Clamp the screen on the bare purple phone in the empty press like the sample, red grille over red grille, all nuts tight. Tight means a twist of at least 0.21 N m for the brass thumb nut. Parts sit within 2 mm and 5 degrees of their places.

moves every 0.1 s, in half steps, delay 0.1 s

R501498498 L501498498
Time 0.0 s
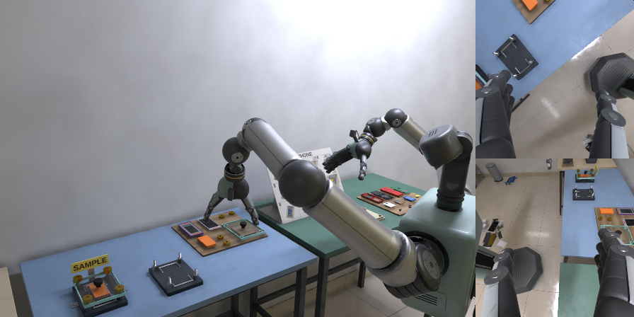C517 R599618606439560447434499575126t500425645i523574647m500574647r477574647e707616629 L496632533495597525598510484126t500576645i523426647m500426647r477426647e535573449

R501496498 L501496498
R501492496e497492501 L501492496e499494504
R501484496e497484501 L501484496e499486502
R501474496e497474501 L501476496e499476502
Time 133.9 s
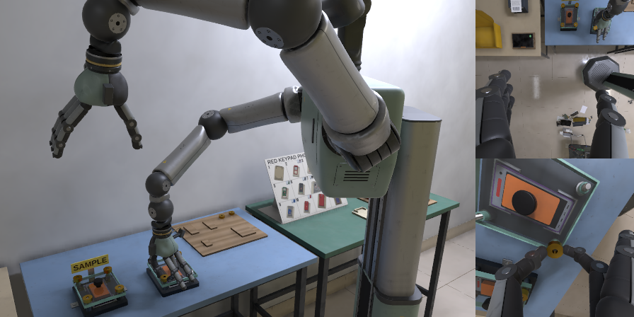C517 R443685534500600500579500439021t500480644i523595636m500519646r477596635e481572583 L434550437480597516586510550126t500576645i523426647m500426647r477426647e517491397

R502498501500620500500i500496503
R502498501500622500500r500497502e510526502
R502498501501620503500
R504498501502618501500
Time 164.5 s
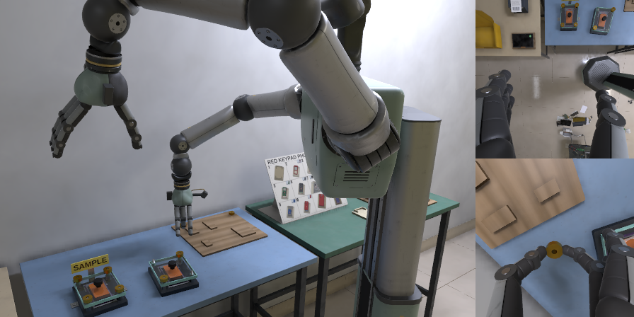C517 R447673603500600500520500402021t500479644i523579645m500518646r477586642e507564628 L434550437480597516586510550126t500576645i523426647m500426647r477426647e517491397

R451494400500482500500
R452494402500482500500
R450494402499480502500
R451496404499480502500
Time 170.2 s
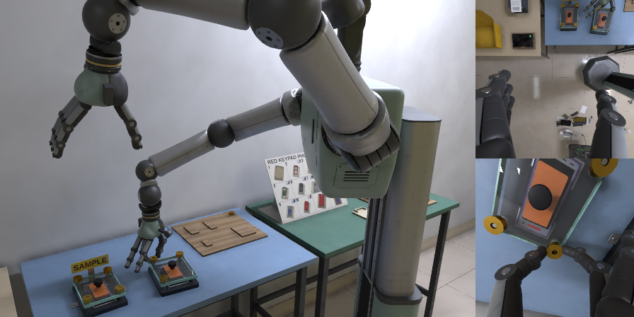C517 R428684562500600500437500423022t500479644i523597634m500519645r477596635e488581592 L434550437480597516586510550126t500576645i523426647m500426647r477426647e517491397

R504498501499608502500i500493505m500489497r500493504e503516493
R504498501500606500500i500493504r500493504
R504498501500606500500t500505498i500496503m500491497r500496502
R504500501502608501500t500502499i500501499m500497499r500502499
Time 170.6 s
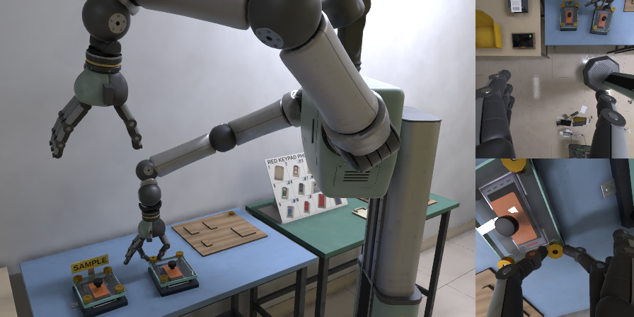C517 R428684562500600500400500492021t500480644i523589639m500519646r477587640e490585592 L434550437480597516586510550126t500576645i523426647m500426647r477426647e517491397

R504500501502592501500t500499500i500504497m500500499r500505498
R506498500500520500500m500501500
R504498500498440499500t500499500
R502498501500400500500t500498500m500500499
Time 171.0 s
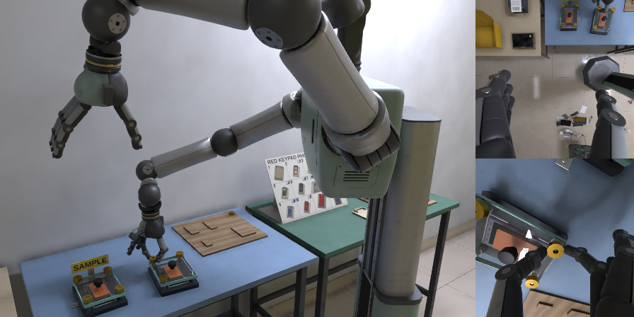C517 R428684562500600500410500544024t500480644i523591638m500522646r477591639e491588591 L434550437480597516586510550126t500576645i523426647m500426647r477426647e517491397

R502498501500392500500t500496500m500501500e486476497
R503496499498390499500m500501500
R503496499498390499500t500501501i500511492m500502501r500511491
R502498501500392500500t500501500m500499500
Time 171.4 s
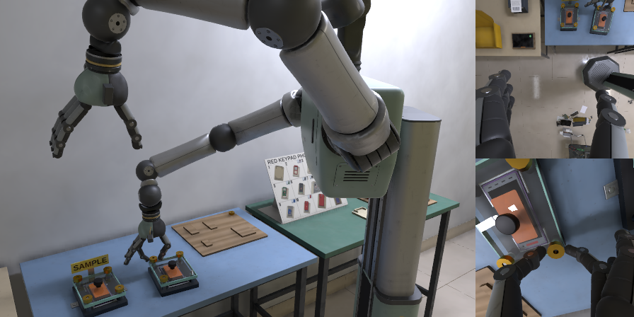C517 R428684562500600500405500469028t500477644i523592637m500523646r477591639e489584592 L434550437480597516586510550126t500576645i523426647m500426647r477426647e517491397

R502498501500392500500t500504499i500507495m500494498r500508494
R502498501500392500500t500502500i500503497m500497500r500505496
R502496501500400500500t500499500m500496500
R504496501500436500500t500499500m500501501
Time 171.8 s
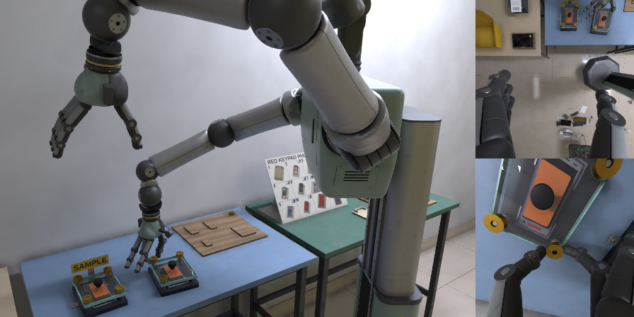C517 R428684562500600500457500410024t500478644i523601630m500520645r477601630e487580593 L434550437480597516586510550126t500576645i523426647m500426647r477426647e517491397

Rt500502499i500502498m500497499
Rt500507498i500500499m500492497r500497502
R502498501i500496503r500494505
R502498501500508500500t500505499i500495504m500495499r500494505
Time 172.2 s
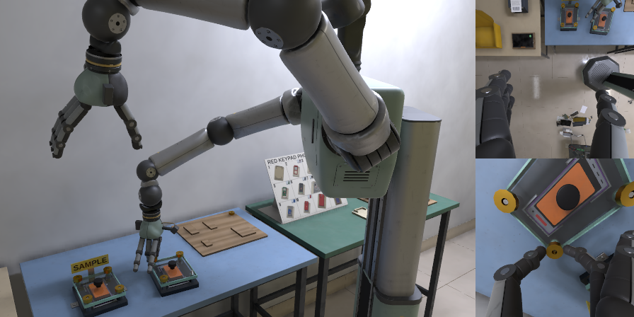C517 R428684562500600500484500401024t500478644i523599633m500520646r477602630e487579593 L434550437480597516586510550126t500576645i523426647m500426647r477426647e517491397

R502498501500544500500m500494499r500494505e498504489
R502498501500584500500i500499500r500494505
R504500500500604500500t500505499m500493498r500493505
R504500500500608500500i500499500m500492497r500494504
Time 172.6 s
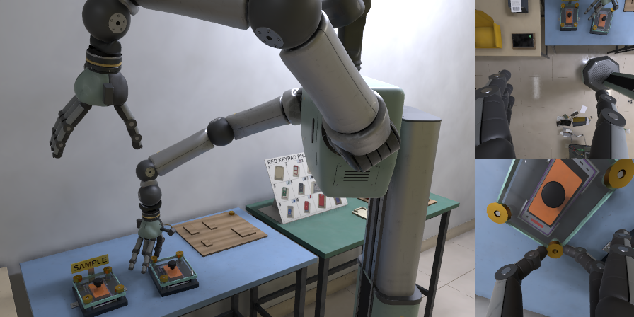C517 R428684562500600500453500412022t500479644i523591638m500519646r477595636e487580592 L434550437480597516586510550126t500576645i523426647m500426647r477426647e517491397

R504498500500608500500t500506498m500490497
R504498500501608503500t500507498i500501499m500489496r500495503
R504500500501608503500r500495503
R504498501500608500500t500505498i500503498m500491497r500496502e502514490
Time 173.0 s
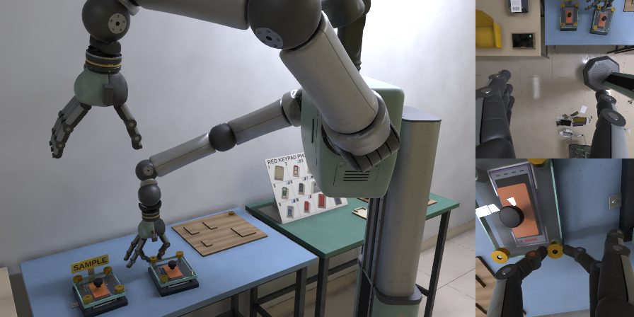C517 R428684562500600500404500472022t500480644i523586642m500519646r477589640e489585592 L434550437480597516586509550126t500576645i523426647m500426647r477426647e517491397

R504498501500608500500t500501499i500502499m500497499r500501500
R504498500502592501500t500499500i500502499m500499500r500504498
R504498500500514500500t500499500m500501500
R504498501498428499500t500498500r500501499
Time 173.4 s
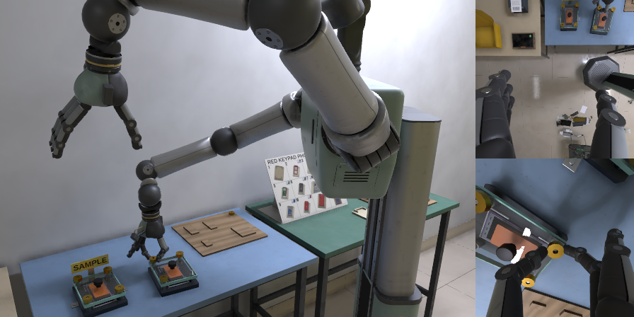C517 R428684562500600500411500546023t500480644i523585642m500521646r477588641e491588591 L434550437480597516586509550126t500576645i523426647m500426647r477426647e517491397

R502498501500388500500m500500499
R501498498500382500500t500496500i500502499m500502499e485474494
R501498498498380499500r500500499
R501496503498380499500i500503498m500502500r500500499
